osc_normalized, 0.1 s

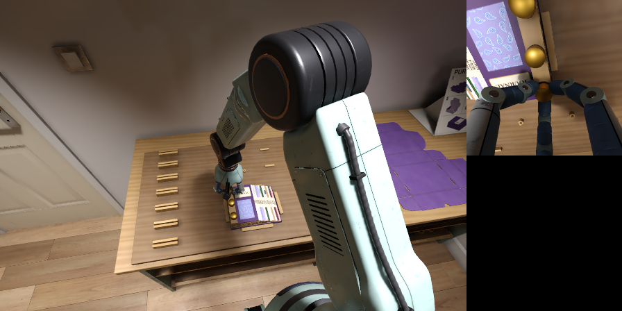R 428 155 83, -1 -1 -100, 65 76 -1, 15, tips 0 -16 146, 13 7 146, -13 8 146. Base. Head -9 52. Camera 43 199 765, 61 -9 -78, -15 -99 0

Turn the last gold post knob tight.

[0.002, 0.001, 0.000, 0.001, -0.001, -0.330, 1.00, 0.000, 0.000, 0.000, 0.000, 0.000, 0.000, 0.000, 0.000, 0.000, 0.000, 0.000, 0.000, 0.000, 0.000]
